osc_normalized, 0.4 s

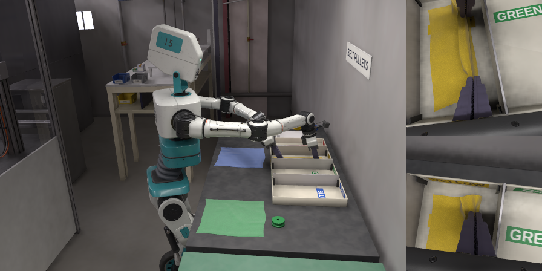R 701 -225 25, 31 5 -95, -34 -93 -16, 2. L 540 -164 27, 45 -14 -88, -35 -94 -3, 2. Base. Camera -165 -1775 844, 17 92 -36, 98 -20 -5

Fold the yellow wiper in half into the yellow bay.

[-0.013, -0.032, 0.015, -0.132, 0.036, 0.002, 1.00, -0.015, -0.043, 0.013, -0.034, 0.017, -0.003, 1.00, 0.000, 0.000, 0.000]
